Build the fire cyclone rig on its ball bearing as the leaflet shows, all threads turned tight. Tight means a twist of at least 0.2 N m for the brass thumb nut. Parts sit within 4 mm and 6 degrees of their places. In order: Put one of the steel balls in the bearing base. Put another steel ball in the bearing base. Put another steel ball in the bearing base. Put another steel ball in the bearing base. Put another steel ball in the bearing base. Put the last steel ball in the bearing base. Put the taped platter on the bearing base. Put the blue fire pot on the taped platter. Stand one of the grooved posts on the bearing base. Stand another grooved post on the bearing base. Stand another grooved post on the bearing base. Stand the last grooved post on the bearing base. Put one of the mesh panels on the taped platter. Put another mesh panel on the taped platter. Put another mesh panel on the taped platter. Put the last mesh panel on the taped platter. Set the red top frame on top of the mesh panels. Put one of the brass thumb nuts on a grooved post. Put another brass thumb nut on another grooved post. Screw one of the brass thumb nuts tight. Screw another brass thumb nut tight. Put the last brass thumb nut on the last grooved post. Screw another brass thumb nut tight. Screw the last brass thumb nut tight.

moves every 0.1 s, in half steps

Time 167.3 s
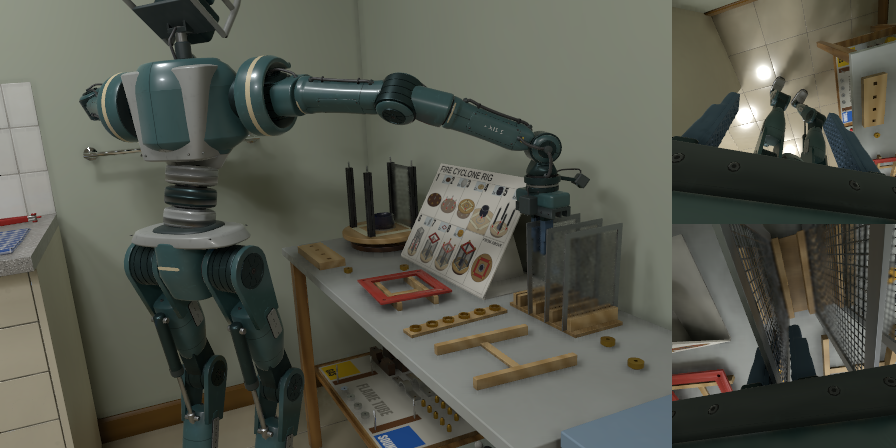C512 R603581537500600499536499407008e534497546 L390515708500600500599500486091e319486698

hold
hold
hold
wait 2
R500476500e486500481
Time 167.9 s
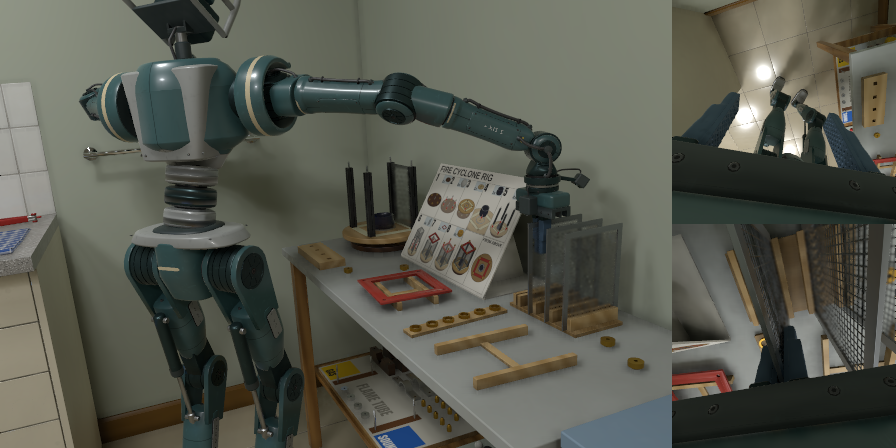C512 R603581537500600499536499407003e534497546 L390515708500600500599500486091e319486698

R500450500
R498428499
R495414497
R480412495
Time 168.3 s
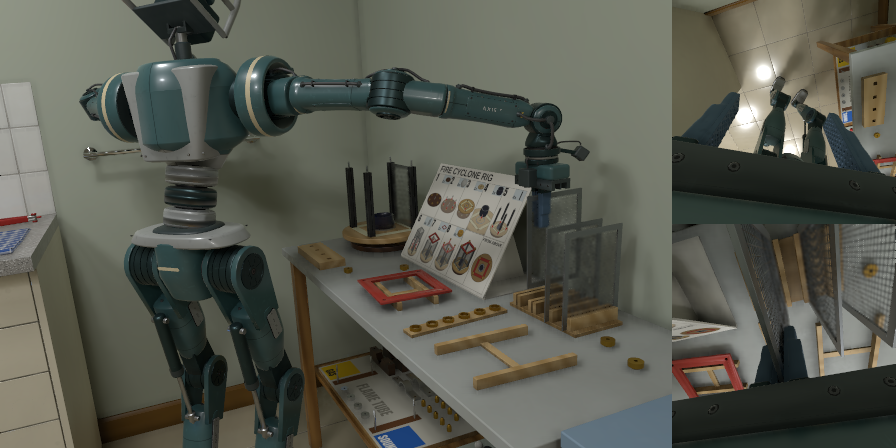C512 R602565537500600499536499407003e529495539 L390515708500600500599500486091e319486698

R450420491
R424430488
R408440490
R404452506e412486437
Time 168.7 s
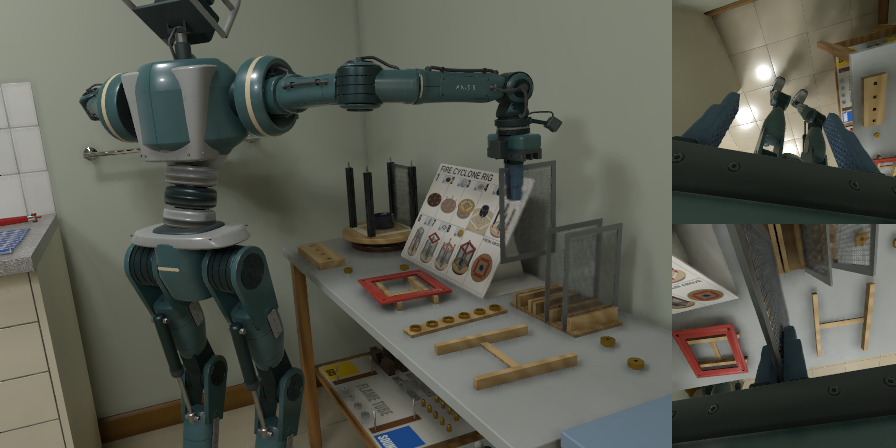C512 R585550534501600499535498406003e513490523 L390515708500600500599500486091e319486698

R407464532e420492452
R417474560e446496469
R434486585501500502500
R449496601
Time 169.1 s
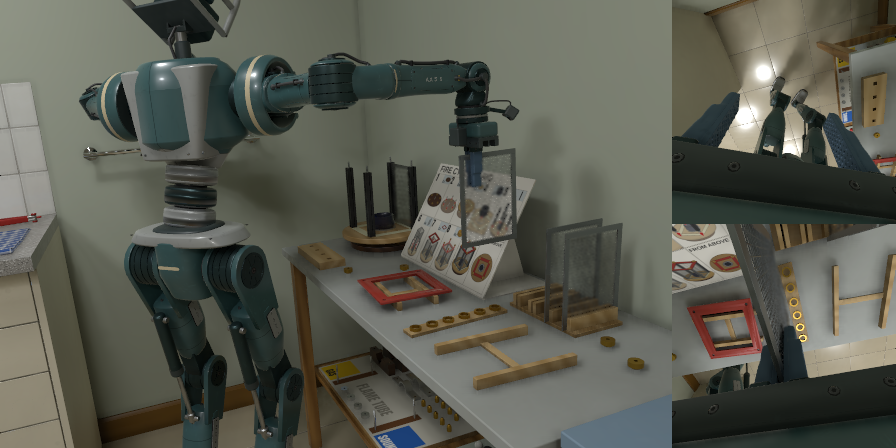C512 R570545548501600498535498406003e501488516 L390515708500600500599500486091e319486698

R457502607
R460502609
R459502607
R461500606e537506521
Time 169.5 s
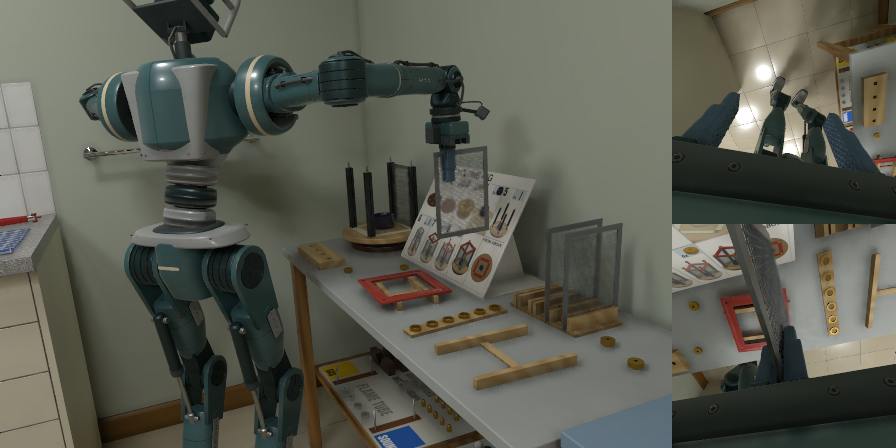C512 R561545571501600499535498406003e506487518 L390515708500600500599500486091e319486698

R463500604e545508529
R461500604e551506535
R461500604e555504541
R461500604e560506550
